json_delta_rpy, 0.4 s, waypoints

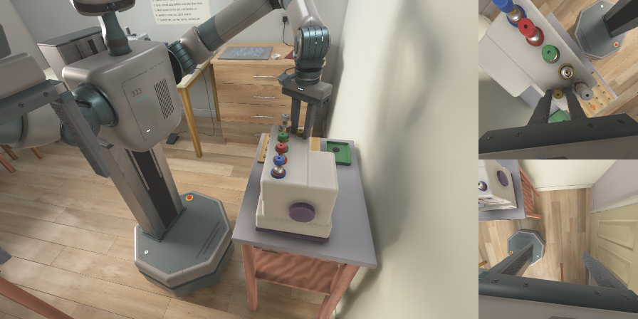R 405 -447 472, 0 0 -100, 0 -100 0, 128. L 591 114 260, 0 1 -100, -93 36 1, 34. Base. Camera 710 -507 693, -37 66 -66, 90 43 -7

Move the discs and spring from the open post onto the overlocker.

{"right": {"position": {"x": 0.1, "y": 0.2, "z": 0.1}}, "left": {"position": {"x": -5.2, "y": -5.4, "z": 63.8}, "rotation": {"roll": -0.1, "pitch": -0.1, "yaw": 0.0}}, "base": {"forward": 0.0, "left": -0.1, "turn_left": 0.0}}
